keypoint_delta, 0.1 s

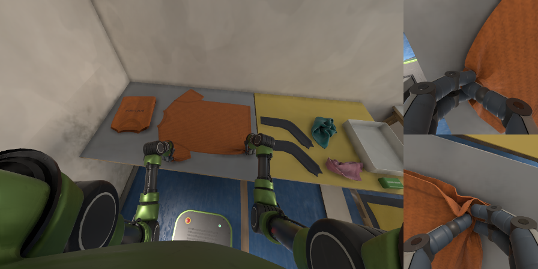R 301 838 435, 1 100 -1, 22 -1 -98, 0, tips 0 -7 142, 12 9 144, -12 9 144. L -196 825 380, -1 100 -1, 47 1 88, 0, tips 0 -2 139, 12 -2 143, -12 -2 143. Base. Head 8 56. Camera 854, 0 83 56, 100 0 0

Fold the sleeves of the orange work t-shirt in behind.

R500501500t500523486i500481491m500481491 L500490500t500483489i500515491m500516491 B500500500
